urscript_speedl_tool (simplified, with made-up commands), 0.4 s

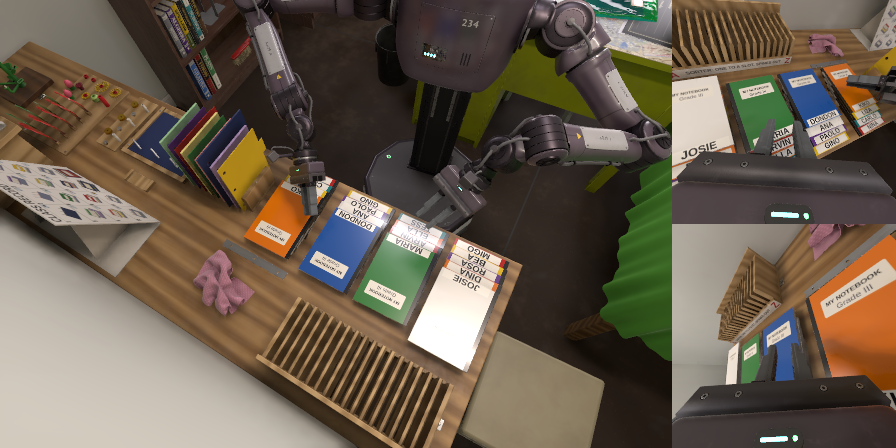R -131 849 448, 6 52 -85, -58 71 39, 19. L 149 777 381, -66 68 -32, -54 -15 83, 24. Base. Camera 950, -7 90 43, 100 8 0

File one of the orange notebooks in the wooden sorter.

right: speedl(in_tool([-0.160, 0.054, -0.159, 0.53, -0.01, 0.48]), a=5)
right: rq_move(210)
left: speedl(in_tool([0.053, 0.166, 0.173, -0.17, -0.08, -0.02]), a=5)
left: rq_move(199)
set_base([0.000, 0.000, 0.000])
